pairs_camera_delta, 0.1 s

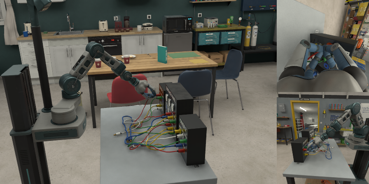R 109 20 2021, 75 51 42, 62 -33 -71, 1, tips 0 -10 149, 6 0 157, 0 9 155, -11 0 151. Base. Camera 862, -3 -94 -35

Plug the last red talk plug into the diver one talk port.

position x=+15 y=+6 z=-3 rotation rx=-0.4 ry=+4.4 rz=+1.1 grip=-1 thumb thumb_x=+0 thumb_y=+14 thumb_z=-10 index index_x=-45 index_y=+0 index_z=-43 middle middle_x=+0 middle_y=-41 middle_z=-38 ring ring_x=+31 ring_y=+0 ring_z=-26 | base forward=+0 left=+0 turn_left=+0.0
